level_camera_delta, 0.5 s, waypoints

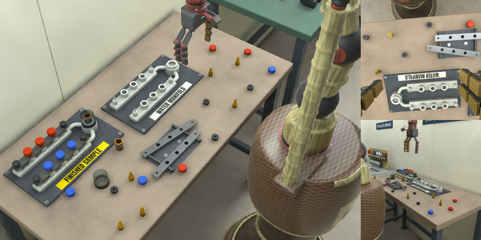R 45 1092 1253, 0 100 0, -63 0 -78, 128. Base. Camera 2297, 0 76 66, 100 0 0

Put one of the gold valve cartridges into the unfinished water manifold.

R570600520500481500435 B500500500
